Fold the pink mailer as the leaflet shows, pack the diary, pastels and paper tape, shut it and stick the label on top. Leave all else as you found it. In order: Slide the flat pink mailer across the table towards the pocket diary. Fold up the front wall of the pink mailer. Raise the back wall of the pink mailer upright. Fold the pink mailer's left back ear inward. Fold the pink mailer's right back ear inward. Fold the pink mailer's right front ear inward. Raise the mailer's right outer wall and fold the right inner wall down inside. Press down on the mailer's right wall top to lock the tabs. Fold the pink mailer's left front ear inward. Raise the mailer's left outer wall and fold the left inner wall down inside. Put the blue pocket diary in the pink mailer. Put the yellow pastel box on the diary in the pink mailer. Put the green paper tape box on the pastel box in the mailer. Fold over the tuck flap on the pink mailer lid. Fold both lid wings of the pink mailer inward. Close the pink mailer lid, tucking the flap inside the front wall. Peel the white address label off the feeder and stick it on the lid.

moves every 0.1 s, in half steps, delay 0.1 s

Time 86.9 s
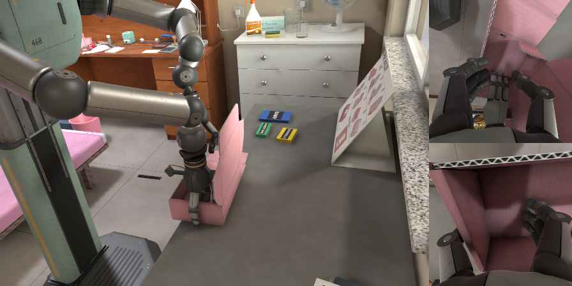C529 R478666446501600500527500596084t500447645i523552647m500549647r477551647e420561414 L477641487510596474599491507040t500530645i523473647m500472647r477472647e467563576

L456478576496476512500e489468580
Ri500489500m500499500 L448494576494494504500
Ri500492501 L440518570494520492500
Ri500494501 L436542564494546478500e441522590
Rm500499501 L436558554496558470500
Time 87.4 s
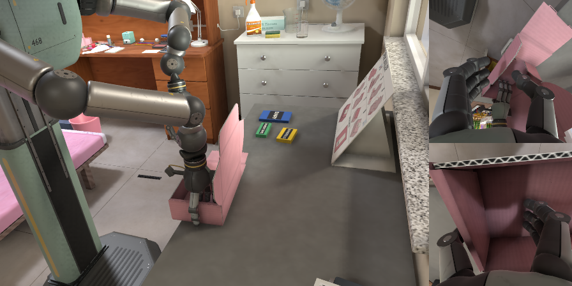C529 R478666446501600500527500596085t500447645i523548646m500550646r477550646e420561415 L464640507509595469599493510040t500530645i523473647m500472647r477472647e460558600

Ri500495501 L456570536498548474500
Rr500497501 L482572514498532484500
Ri500496501m500499501 L504574498500518492500
Rr500498501 L516562488500508496500
Ri500497501m500499501 L512536490500504498500
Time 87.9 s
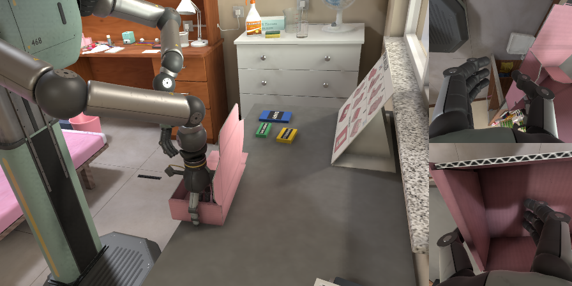C529 R478666446500600500527500596086t500447645i523549647m500551647r477550647e420561415 L458659513514592464595477478040t500530645i523473647m500472647r477472647e449566612

hold
Ri500497501r500498500 L500500500
hold
Ri500497501
Ri500498501
L500498496
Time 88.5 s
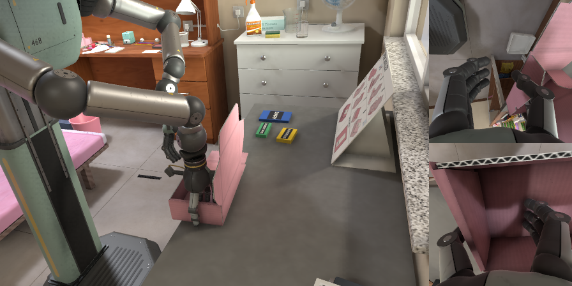C529 R478666445500600500527500596086t500447645i523549647m500551647r477550647e420561415 L459662512514592463594476477040t500530645i523473647m500472647r477472647e448568611

hold
Ri500499501m500498500 L500498496
Rr500499500
hold
Ri500499501
L508498500
Ri500500501 L522494502
